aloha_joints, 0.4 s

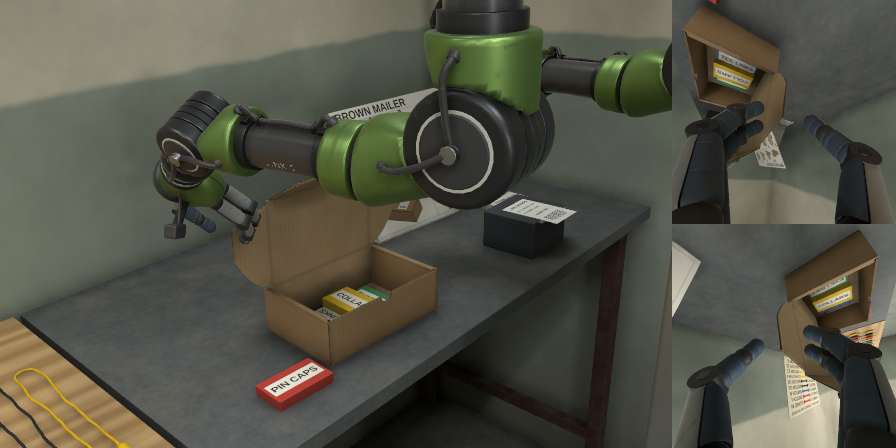R joints 2 -6 95 21 -39 -152, 539 -125 194, 24 60 -76, -91 40 3, 43, tips 0 -31 146, 12 29 147, -12 30 146. L joints 17 -8 99 27 -44 -164, 523 236 201, 31 -53 -79, 86 51 -1, 44, tips 0 31 145, 12 -30 147, -12 -30 146. Torso joints 827. Base. Camera -328 653 575, 75 -54 -38, -60 -80 -5
[0.305, -0.143, 1.725, 0.470, -0.765, -2.864, 0.35, 0.000, 0.031, 0.145, 0.012, -0.030, 0.147, -0.012, -0.030, 0.146, 0.028, -0.103, 1.655, 0.358, -0.683, -2.653, 0.34, 0.000, -0.031, 0.146, 0.012, 0.029, 0.147, -0.012, 0.030, 0.146, 0.827, 0.000, 0.000, 0.000]

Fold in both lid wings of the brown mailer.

[0.306, -0.144, 1.726, 0.472, -0.766, -2.865, 0.35, 0.000, 0.031, 0.145, 0.012, -0.030, 0.146, -0.012, -0.030, 0.146, -0.007, -0.073, 1.655, 0.312, -0.701, -2.655, 0.35, 0.000, -0.031, 0.146, 0.012, 0.030, 0.147, -0.012, 0.030, 0.146, 0.827, 0.000, 0.000, 0.000]
